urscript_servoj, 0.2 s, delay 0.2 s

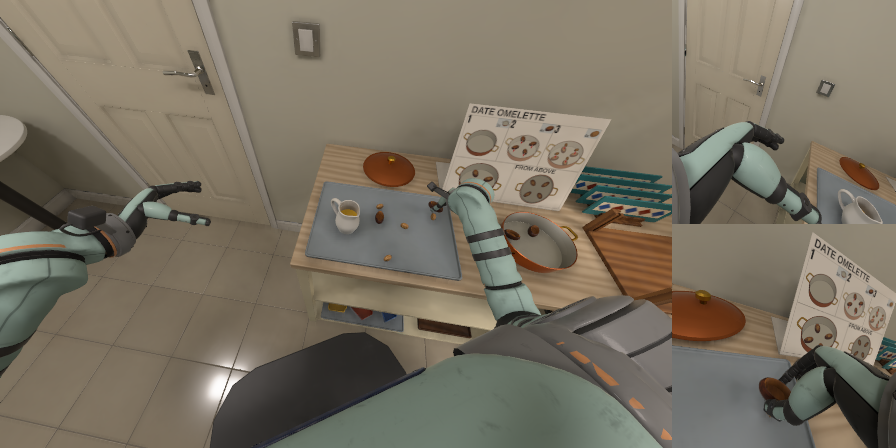R joints 3 31 18 108 38 -94 91, 434 -501 72, 28 14 -95, 44 -90 0, 12, tips 13 21 104, 12 56 105, 6 37 53. L joints 27 52 -18 133 63 -60 110, 451 107 286, 13 -89 -45, -99 -16 3, 81, tips 13 10 103, 18 -89 104, 3 -89 105. Torso joints 269. Base. Camera 115 -27 607, 54 -22 -81, -34 -94 3
servoj([0.0488, 0.5453, 0.3199, 1.8903, 0.6596, -1.6334, 1.5904]) # right
rq_move(216) # right
set_thumb([0.013, 0.021, 0.104]) # right
set_index([0.012, 0.056, 0.105]) # right
set_middle([0.006, 0.037, 0.053]) # right
servoj([0.4636, 0.9068, -0.3142, 2.3264, 1.0982, -1.0517, 1.9199]) # left
rq_move(0) # left
set_thumb([0.013, 0.010, 0.103]) # left
set_index([0.018, -0.089, 0.104]) # left
set_middle([0.003, -0.089, 0.105]) # left
set_torso([0.269])
set_base([0.000, 0.000, 0.0000])

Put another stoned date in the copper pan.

servoj([-0.1675, 0.6676, 0.5102, 1.8533, 0.8610, -1.4232, 1.3426]) # right
rq_move(255) # right
set_thumb([0.014, 0.032, 0.101]) # right
set_index([0.014, 0.045, 0.102]) # right
set_middle([0.006, 0.037, 0.054]) # right
servoj([0.4649, 0.9062, -0.3150, 2.3251, 1.0981, -1.0524, 1.9203]) # left
set_base([0.000, 0.000, -0.0001])
